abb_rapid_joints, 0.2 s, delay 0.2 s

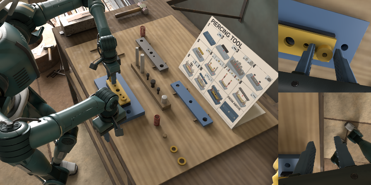R joints 120 39 -125 102 -70 72 99, 466 -197 144, 1 0 -100, -72 -69 0, 35. L joints 94 40 -101 110 -90 81 -78, 420 141 86, 0 0 -100, -53 85 0, 35. Torso joints 430. Base. Camera 605 -768 1065, -4 65 -76, 100 6 -1
T_ROB_R: MoveAbsJ [119.7,39.3,-124.7,101.7,-70.3,71.8,98.7], vmax, fine, tool0;
T_ROB_R: g_MoveTo 35.1;
T_ROB_L: MoveAbsJ [94.3,39.9,-101.0,110.3,-89.7,81.3,-78.0], vmax, fine, tool0;
T_ROB_L: g_MoveTo 35.1;
Set_torso [429.6];
Set_base [0.0,0.0,0.0];

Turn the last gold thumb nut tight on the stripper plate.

T_ROB_R: MoveAbsJ [120.1,39.3,-124.5,101.5,-69.8,72.4,98.5], vmax, fine, tool0;
T_ROB_L: MoveAbsJ [95.8,39.8,-101.9,110.6,-89.0,80.9,-29.8], vmax, fine, tool0;
Set_torso [424.7];
